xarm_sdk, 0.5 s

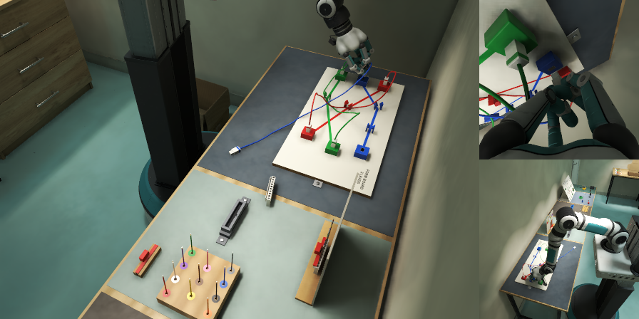R 615 97 854, 62 -10 -78, 77 -11 63, 19, tips 0 29 98, 13 0 144, 6 -10 116, -5 -11 115, -13 0 144. Base. Camera 511 -1080 1582, -19 65 -73, 96 28 -1
arm.set_servo_cartesian([615.1, 97.5, 853.6, 141.2, 0.5, 81.6])
arm.set_gripper_position(104)
arm.move_thumb(0.0, 28.9, 97.9)
arm.move_index(13.1, 0.2, 143.8)
arm.move_middle(6.5, -10.2, 115.6)
arm.move_ring(-4.5, -11.2, 114.9)
arm.move_little(-13.2, 0.0, 144.0)
base.move(0.0, 0.0, 0.0)

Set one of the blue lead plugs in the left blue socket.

arm.set_servo_cartesian([614.0, 97.7, 839.8, 141.4, 1.1, 81.2])
arm.set_gripper_position(128)
arm.move_thumb(0.0, 28.3, 100.4)
arm.move_index(-5.8, 2.3, 132.1)
arm.move_middle(-8.5, -12.1, 100.8)
arm.move_ring(10.0, -13.8, 98.3)
arm.move_little(6.3, 1.9, 131.5)
base.move(-0.2, -0.1, 0.0)
